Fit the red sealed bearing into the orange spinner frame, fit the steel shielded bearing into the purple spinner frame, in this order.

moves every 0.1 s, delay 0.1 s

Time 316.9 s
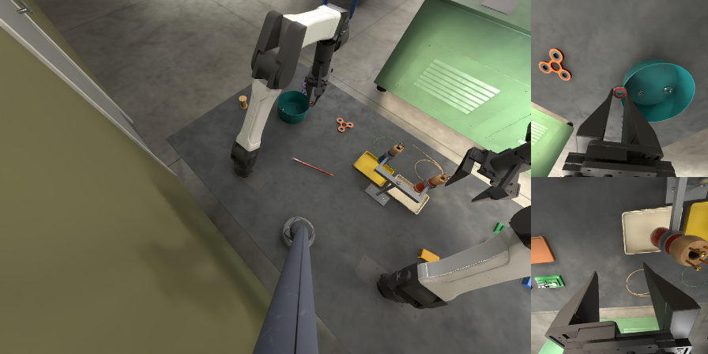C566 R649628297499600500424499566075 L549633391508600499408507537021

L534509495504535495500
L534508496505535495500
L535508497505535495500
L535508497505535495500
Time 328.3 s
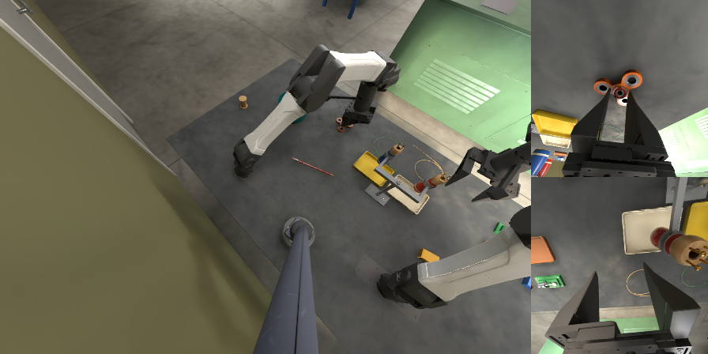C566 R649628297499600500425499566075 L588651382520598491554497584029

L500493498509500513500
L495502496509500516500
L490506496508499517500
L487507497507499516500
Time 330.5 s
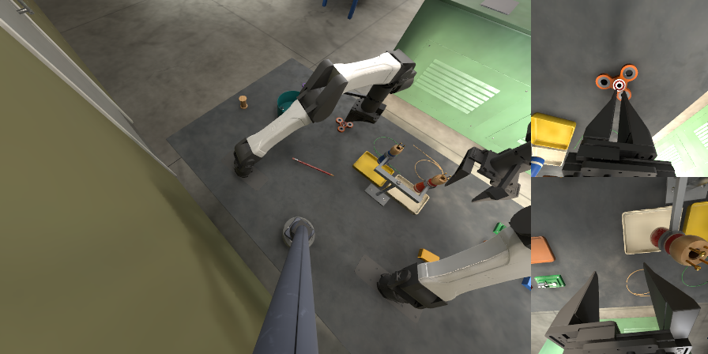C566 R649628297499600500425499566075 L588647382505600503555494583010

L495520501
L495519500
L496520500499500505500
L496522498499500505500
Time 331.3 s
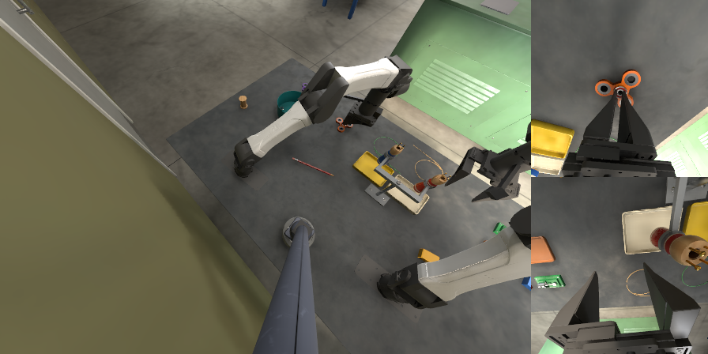C566 R649628297499600500425499566075 L587651382501600502555497583010

L499533492
hold
hold
L496544489493500506500
L494556486491500508500
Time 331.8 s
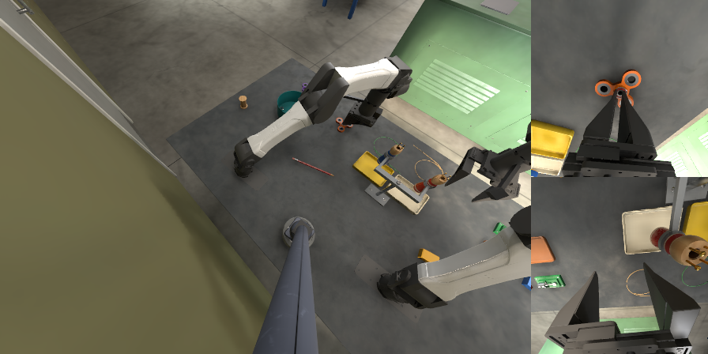C566 R649628297499600500425499566075 L587652382502600502555497583010

L491568483489500510500
L489579480486499511500
L487590477484499512500
L486597474482499512500
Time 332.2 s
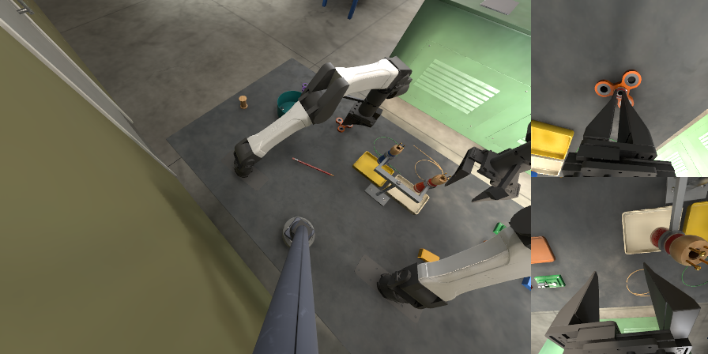C566 R649628297499600500425499566075 L588652382501600502555498583010

L486598473
L486595473482499512500
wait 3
L490577478486499509500
L492560482488500507500
L495544487492500505500
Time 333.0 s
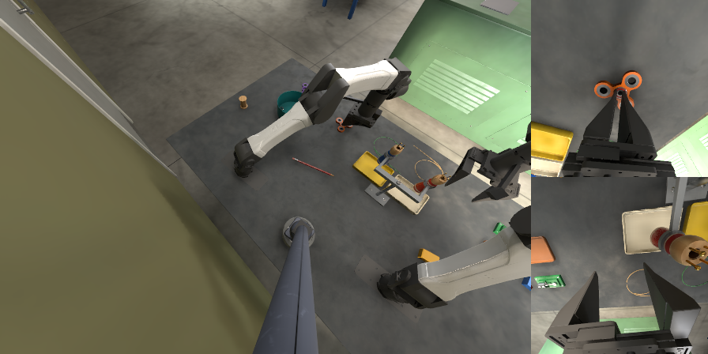C566 R649628297499600500425499566075 L587654382500600501555499583010

L498528491495500503500
L500514495497500501500
L501500498499500500500
L501491499500500500500
L499482500500500500505
L490468506501499500500
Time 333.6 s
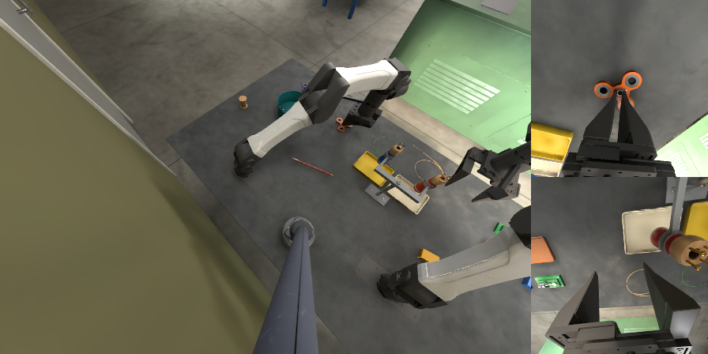C566 R649628297499600500425499566075 L587652382501600502555498583010

L477457513502498500507
L456455518502496501500
L439450523502494501506
L427444527503493500500
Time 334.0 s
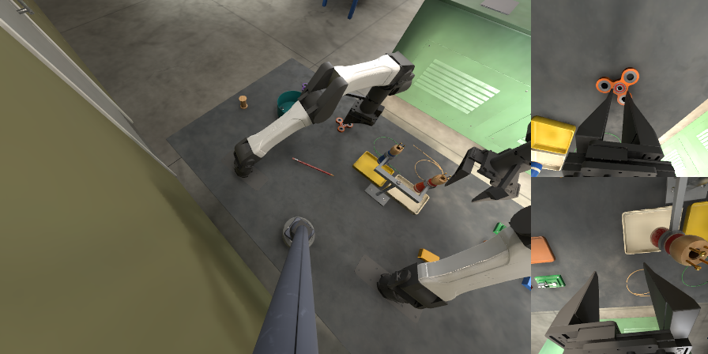C566 R649628297499600500425499566075 L585647383501600502554497584022

L425447530504493498500
L426461530505493499500
L426478528504494501500
L426493528504494502500
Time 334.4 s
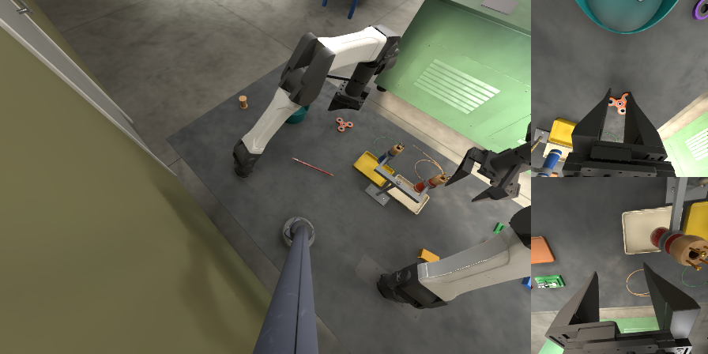C566 R649628297499600500425499566075 L565633389499600503547497588028

L427502530504495501503
L432505530505495500500
L439505529505496499500
L452503525506498499500
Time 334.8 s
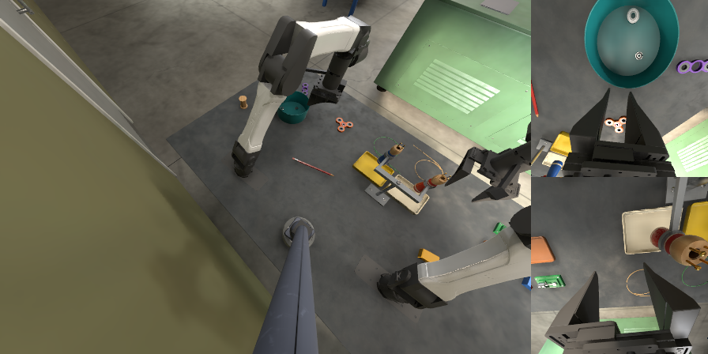C566 R649628297499600500425499566075 L544633395494600502540500592031

L465501521505499498500
L478499515
hold
hold
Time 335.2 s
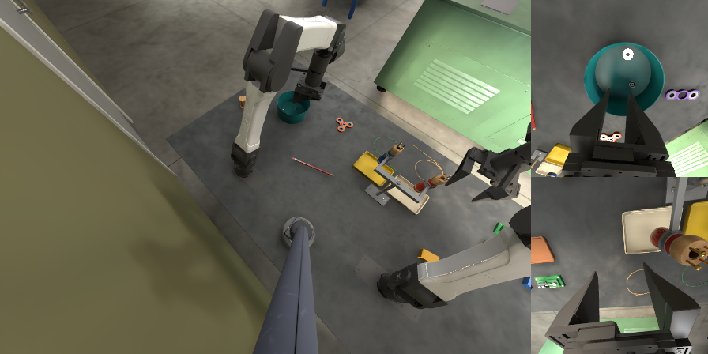C566 R649628297499600500425499566075 L531635400494600504536499593031

hold
hold
L498496503503501499500
hold
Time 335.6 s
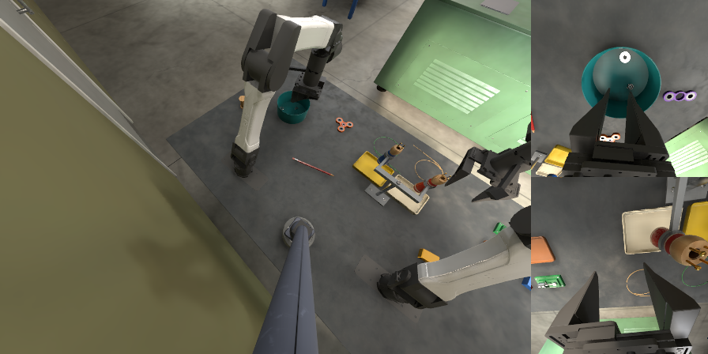C566 R649628297499600500425499566075 L530635401495600505537498593031

hold
hold
L498495503
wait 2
L496503503502499496500
L493512504502498493500
L488521506502496490500
L486527509502495488500
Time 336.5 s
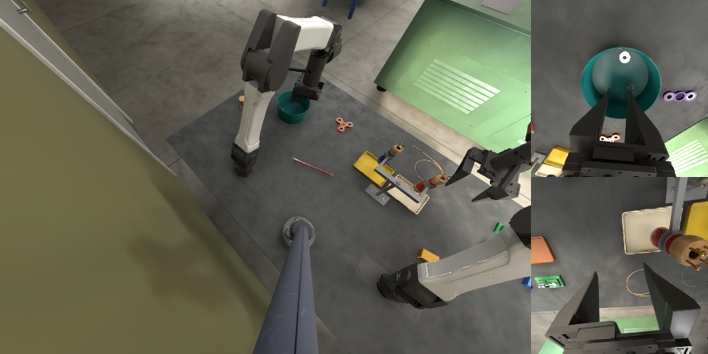C566 R649628297499600500425499566075 L530636401495600505536497593031

L489526511503495487500
L494522512505496487500
hold
L504506510
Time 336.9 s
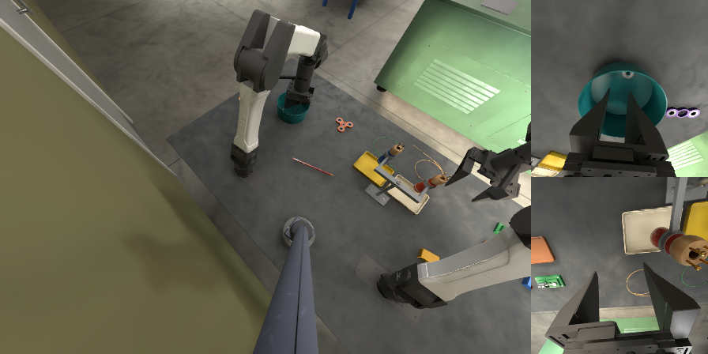C566 R649628297499600500425499566075 L524644402500600503531497595031

hold
hold
hold
hold
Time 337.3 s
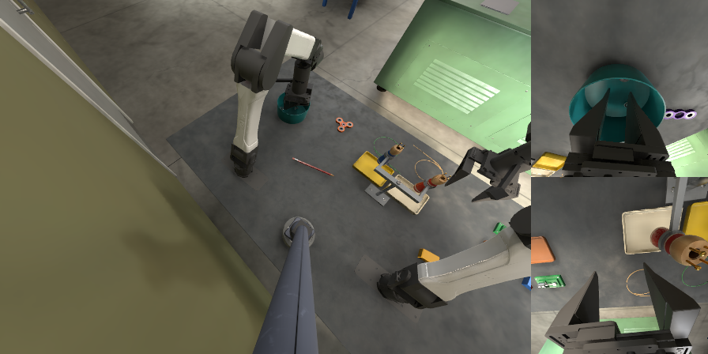C566 R649628297499600500425499566075 L524646403505600506529492595031

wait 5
L495506503501500503500
L491514505501500509500
L488518507501499512500
L486521508501499514500
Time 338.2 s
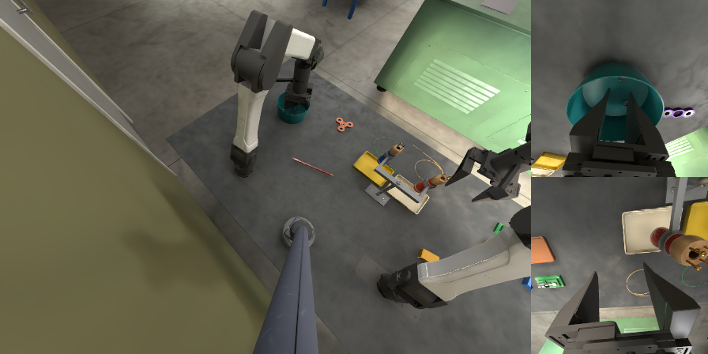C566 R649628297499600500425499566075 L524647404506600507529491595031

L486521507
L489515507501499509500
L493509507502499506500
L496508506501500504500
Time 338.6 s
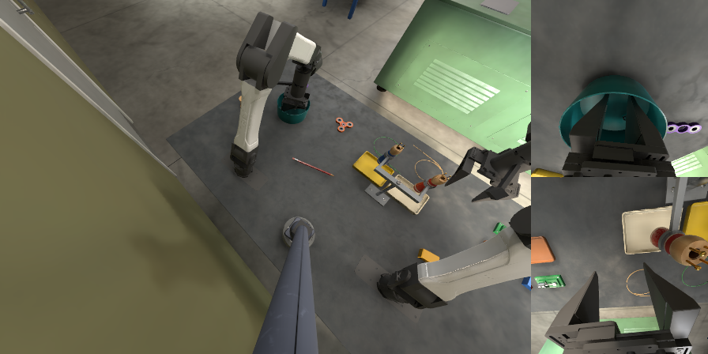C566 R649628297499600500425499566075 L521652405495600506530496595031

L497509505
L499509504500500503500
L499508504
hold
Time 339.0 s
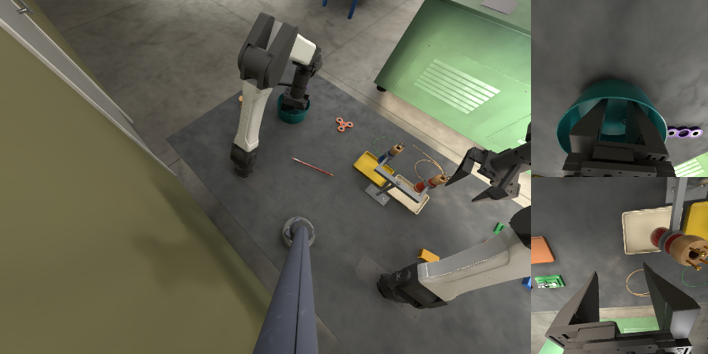C566 R649628297499600500425499566075 L520653405493600506530496595031

hold
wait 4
L501506502500500501500
L502507501
L502507501499500500500
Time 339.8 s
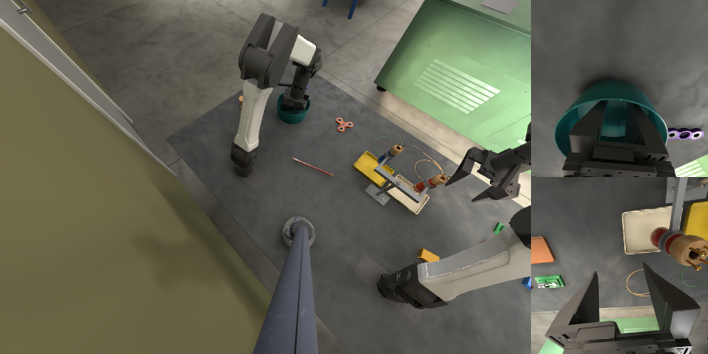C566 R649628297499600500425499566075 L520653405492599506530496595031

hold
hold
L502506502
hold
L502506502
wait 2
L502502501500500500483
L501499500
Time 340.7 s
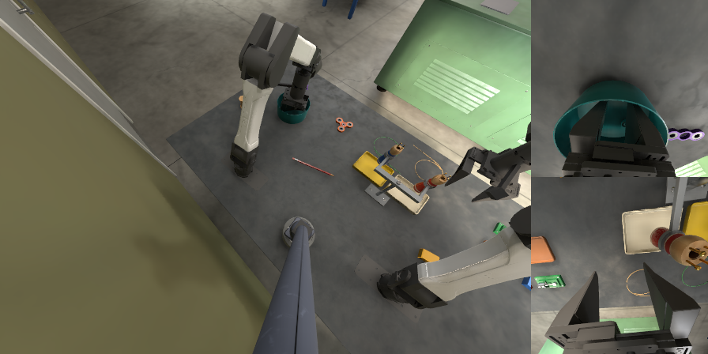C566 R649628297499600500425499566075 L520654405492599506530497595027

hold
L501499500
hold
L501499501500500499490
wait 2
L505485501501500499500
L509470500502500498500
L511454499
L514440500
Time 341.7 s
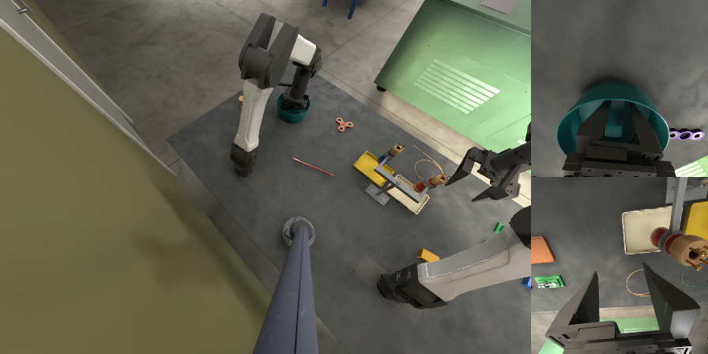C566 R649628297499600500425499566075 L520652405492599505530497595021

L518434500500502498500
L521437503497505498500
L525453514495510496500
L529474527493514494500
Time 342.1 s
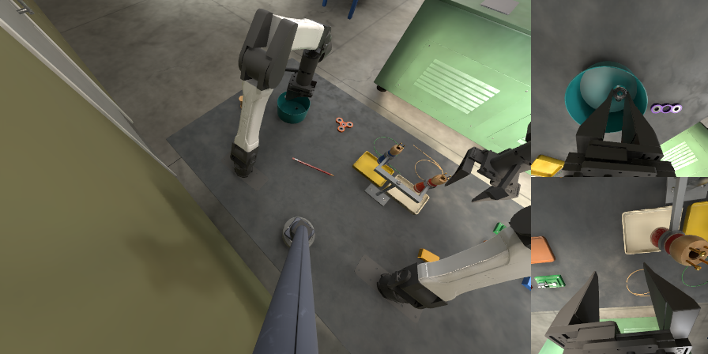C566 R649628297499600500425499566075 L526637408496599510531492595021

L535496539491519493500
L539515547489523492500
L542525552490525490500
L541529553491526488500
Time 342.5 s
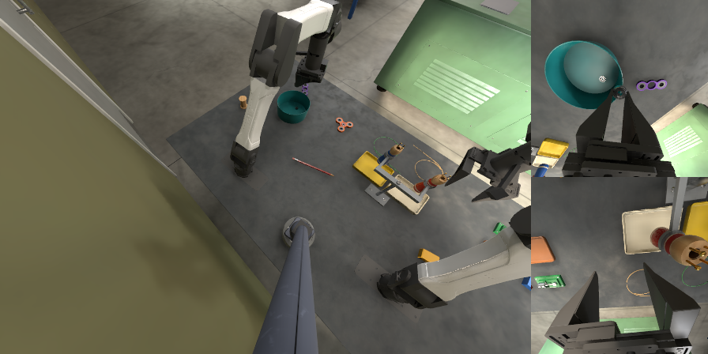C566 R649628297499600500425499566075 L536632419504600507542492590021

L539532548494526487500
L535535539495524487500
L526535526494521490500
L518531515493517493500
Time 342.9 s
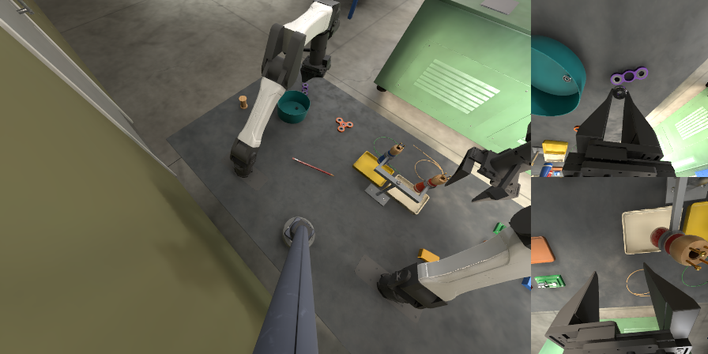C566 R649628297499600500425499566075 L546639434516599503558488581021

L512522508494513495500
hold
hold
hold
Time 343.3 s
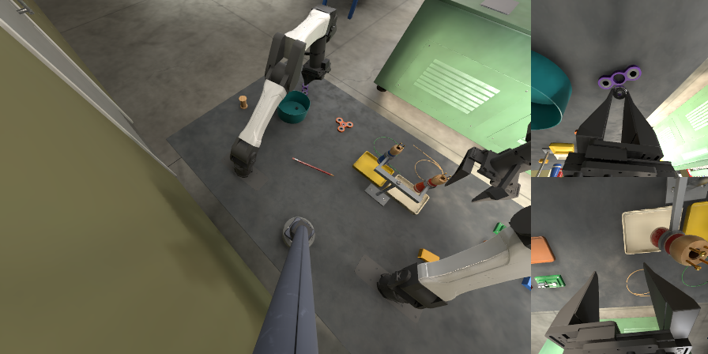C566 R649628297499600500425499566075 L550645437520598498566488574021

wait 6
L501511501
L503516501499500501500
L503520501498500501500
L503523501
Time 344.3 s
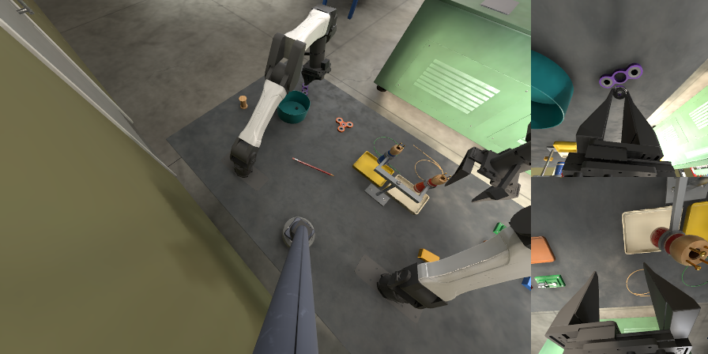C566 R649628297499600500425499566075 L550644436521598497567488573021

L503525501
L502525501
hold
L501518501
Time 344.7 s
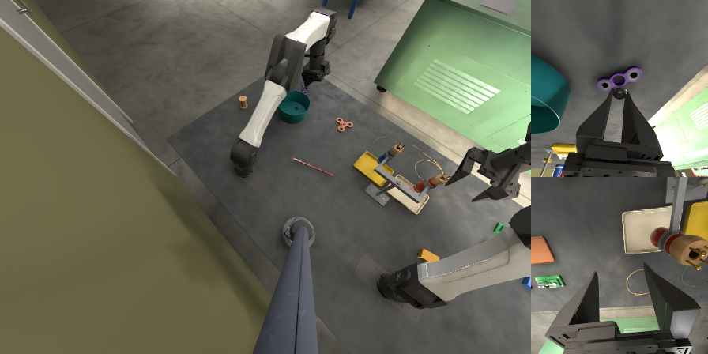C566 R649628297499600500425499566075 L551647437520598496567489573021

L501516501498500501500
hold
hold
hold
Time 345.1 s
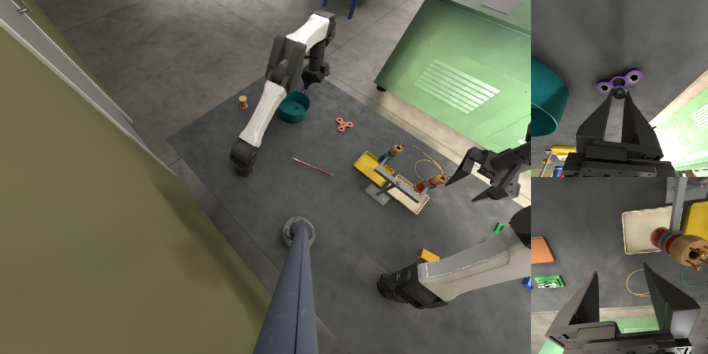C566 R649628297499600500425499566075 L551649437520598496567490573021

L501508501
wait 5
L501511500499500501500
L501516499498500501500
L501518499
L501519499
L500520499497500502500
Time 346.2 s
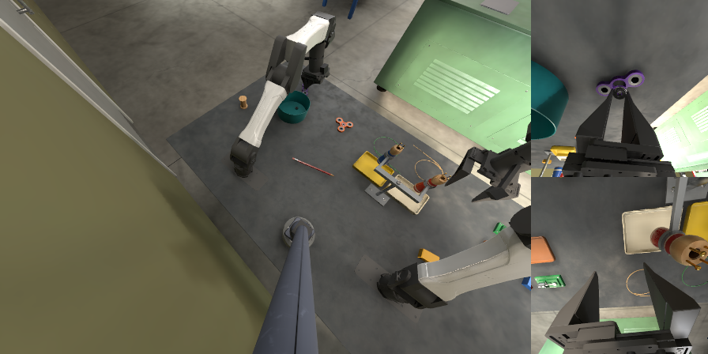C566 R649628297499600500425499566075 L551650437520598495567490573021

L500519498
hold
hold
hold
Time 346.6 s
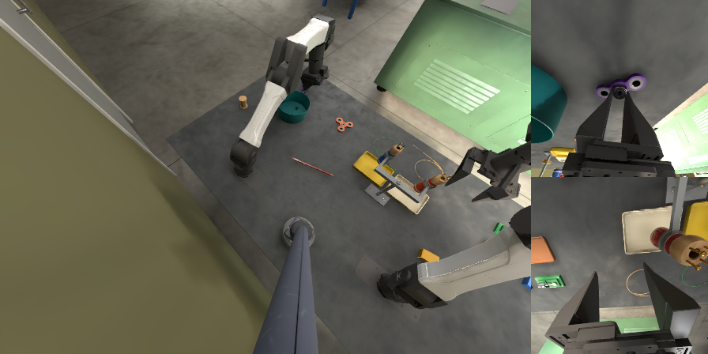C566 R649628297499600500425499566075 L551652436519598494568492573021

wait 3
L497510501500500503500
L494508502501500505500
L492504503502500505500
L492500504503500505500
L492499504503500505500
hold
hold
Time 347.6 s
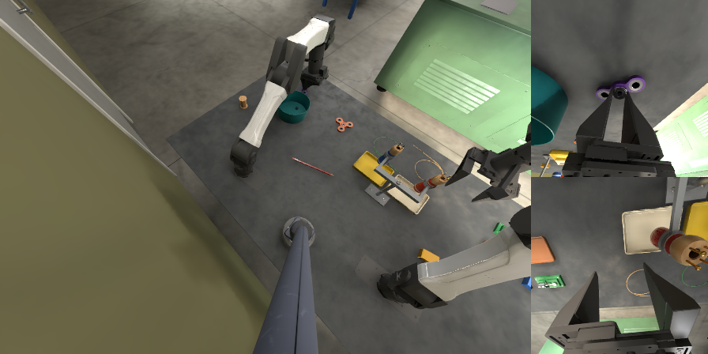C566 R649628297499600500425499566075 L550652437516599496568492573021

hold
hold
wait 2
L500499499500500501500
L501499499500500500510
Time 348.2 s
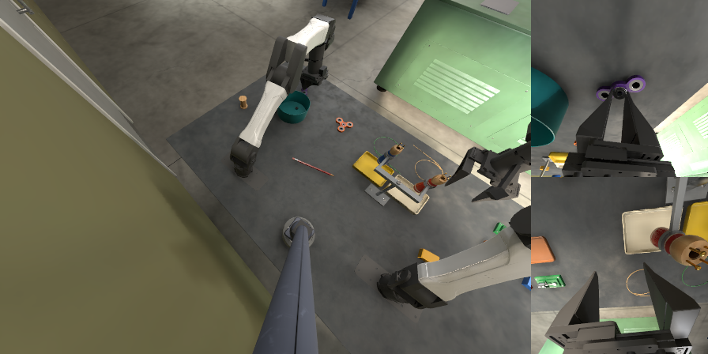C566 R649628297499600500425499566075 L549652438515599497568492573021

L501499499500500500508
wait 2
L501498499
L501495498501499502500
L501491497502499505500
L501489498504498509500
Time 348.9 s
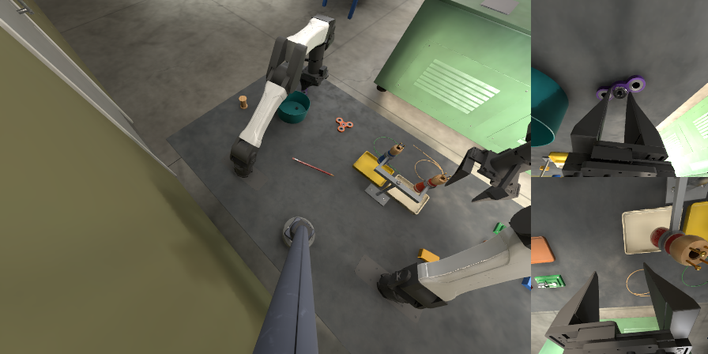C566 R649628297499600500425499566075 L549652437515599497568492573029

L502488498507498512500
L501493498507498514500
L498501495505497515500
hold
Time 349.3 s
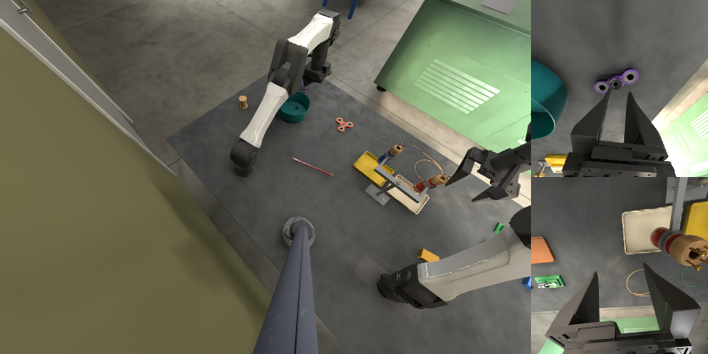C566 R649628297499600500425499566075 L551646438511599503568490573029

L493509498501497510500
hold
hold
L496505500500499503481
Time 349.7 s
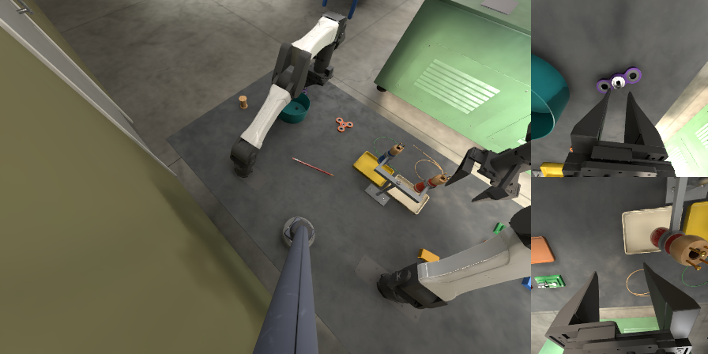C566 R649628297499600500425499566075 L550647437503600505567494574029

hold
L498505500500499502500
L498505499
hold
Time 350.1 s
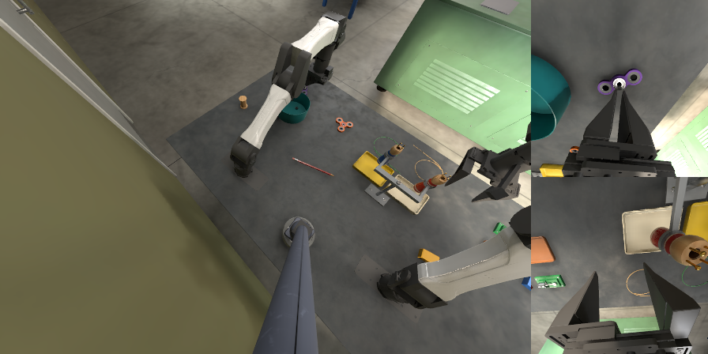C566 R649628297499600500425499566075 L550647437502600506567494574010

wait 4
L498511501500499503500
L497517503500500504500
L496520504500500505500
L496522504
L496522504499500505500
L496521503
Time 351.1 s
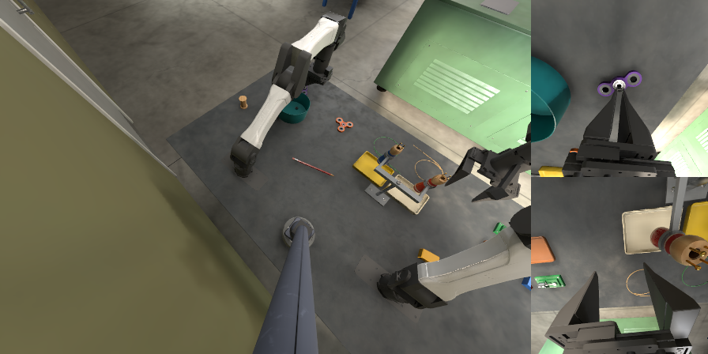C566 R649628297499600500425499566075 L549648438500600507567495574010

L497521501498500504500
L498520499498500503500
L499525495495500503500
L499531492493500503500
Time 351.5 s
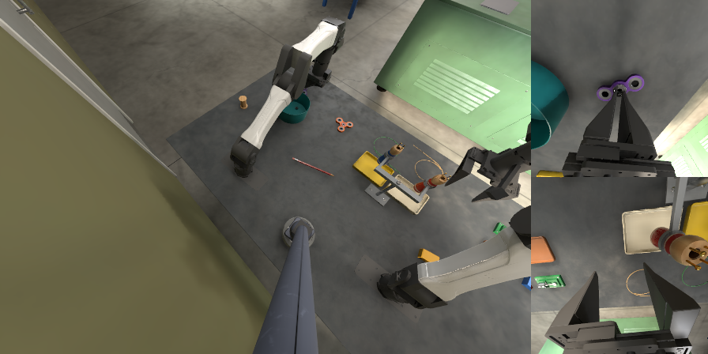C566 R649628297499600500425499566075 L549650438498600505567497574010

L499536488491500503500
L499538486490500502500
L499537485490500502500
hold
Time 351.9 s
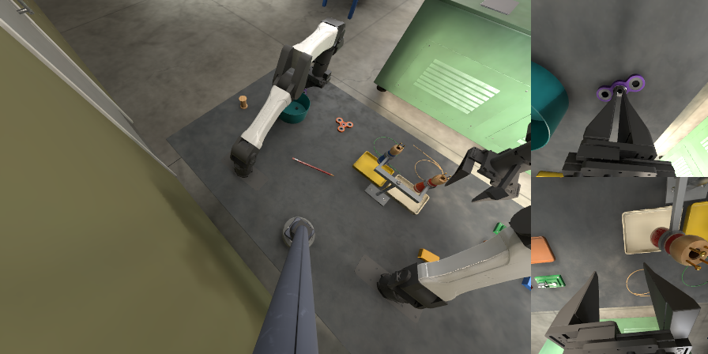C566 R649628297499600500425499566075 L549651438498600505567498574010

hold
L496549480486500504500
L494562475483500505500
L492575468478499506500
L491587461475499507500
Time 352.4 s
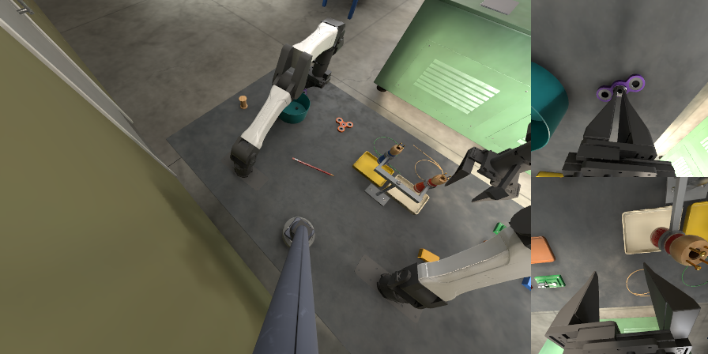C566 R649628297499600500425499566075 L549652438498600505567498574010

L490598453471499507500
L489605448468498507500
L489606446467498507500
hold
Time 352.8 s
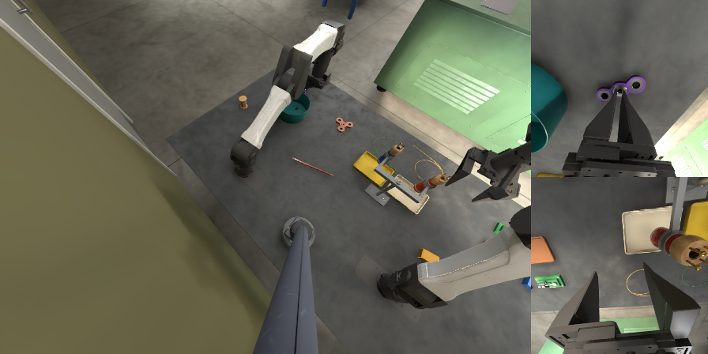C566 R649628297499600500425499566075 L549654437498600503567499574010

L489601447468498506500
hold
hold
L492583457474499505500
L495566467479499504500
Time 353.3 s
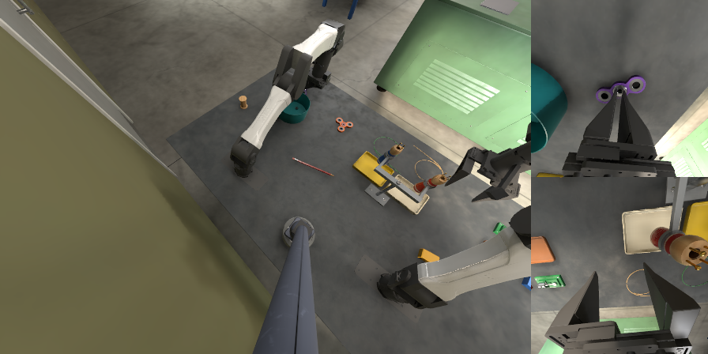C566 R649628297499600500425499566075 L549654437497600503567500574010

L497548475485500503500
L499531483490500501500
L500514491495500500500
L500497497500500500500
L500482500502500499500
L500468500504500498515
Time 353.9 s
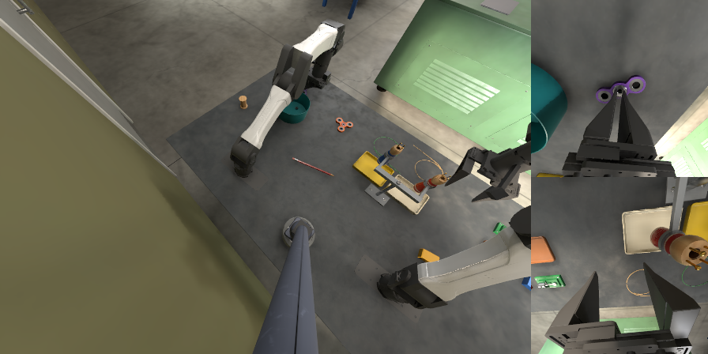C566 R649628297499600500425499566075 L549653437498600504567498574010

L498458494
L495449487504499498529
L487438474503499499500
L479430462502499500521
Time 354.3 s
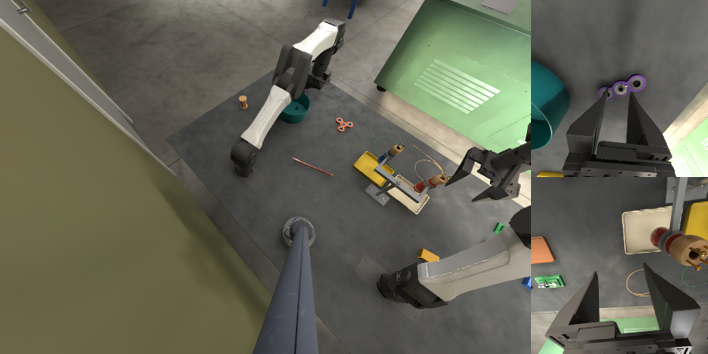C566 R649628297499600500425499566075 L548649437498600505567498574046

L476432458
L477440460502499500508
L479455466501499500500
L483469473
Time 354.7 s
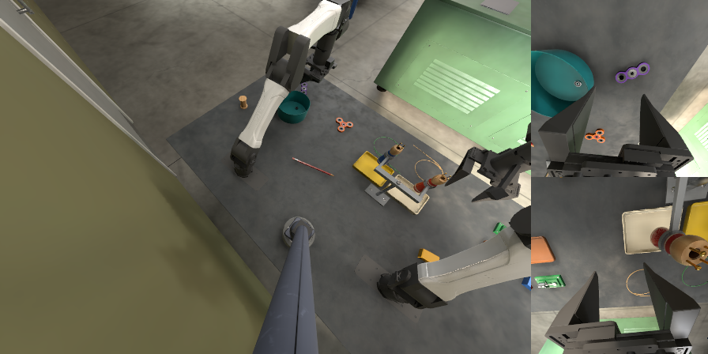C566 R649628297499600500425499566075 L544632428499600507567495574075

L487483481
hold
L495494491
hold
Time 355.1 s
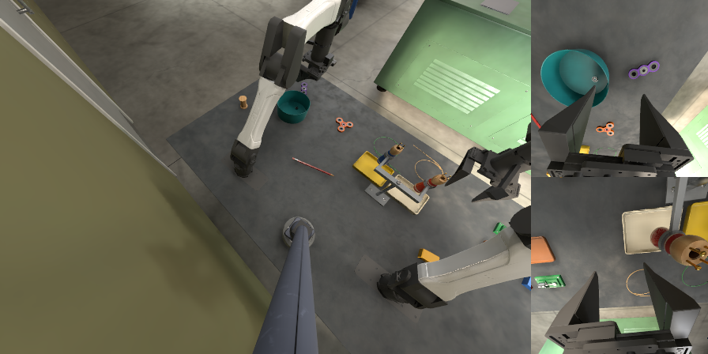C566 R649628297499600500425499566075 L540626423499600507567496574075

L498492494501500500500
hold
hold
L498492495
hold
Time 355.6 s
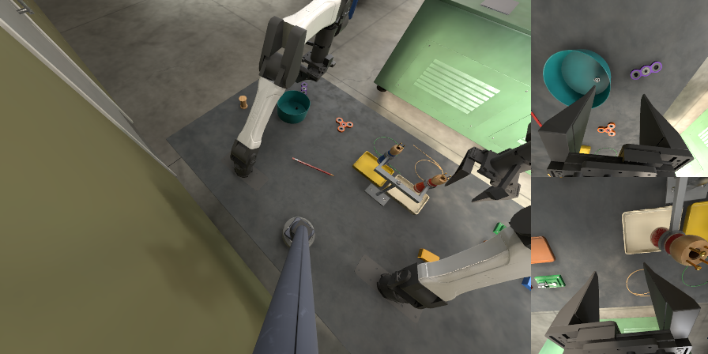C566 R649628297499600500425499566075 L540626422498600506567497574075

hold
hold
hold
hold
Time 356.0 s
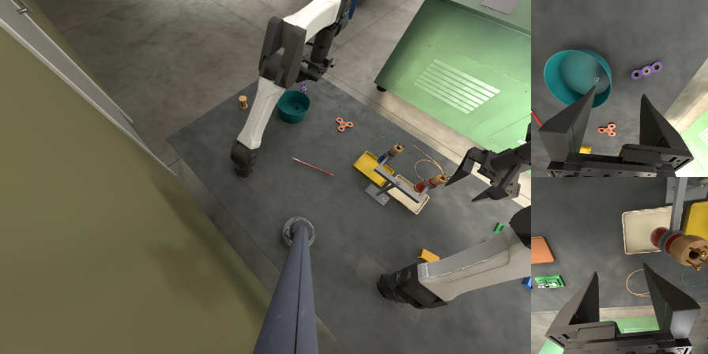C566 R649628297499600500425499566075 L540626422498600506567497574075

hold
hold
hold
hold
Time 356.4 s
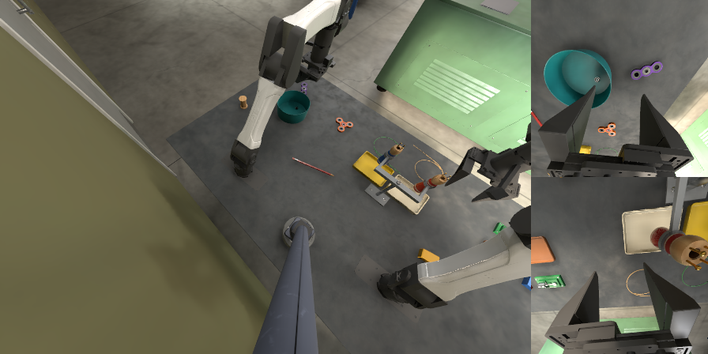C566 R649628297499600500425499566075 L540626422498600506567497574075

done
